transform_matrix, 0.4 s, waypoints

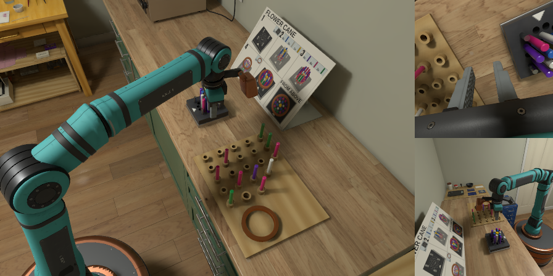R 635 342 129, 0 0 -100, 0 100 0, 28. Camera 444 -363 861, 15 62 -77, 97 -24 0
matrix: -1.000 0.000 -0.003 0.635 0.000 1.000 0.003 0.342 0.003 0.003 -1.000 0.129; gripper: 0.028

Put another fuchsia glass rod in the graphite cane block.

matrix: -1.000 -0.001 0.000 0.644 -0.001 1.000 0.000 0.223 0.000 0.000 -1.000 0.124
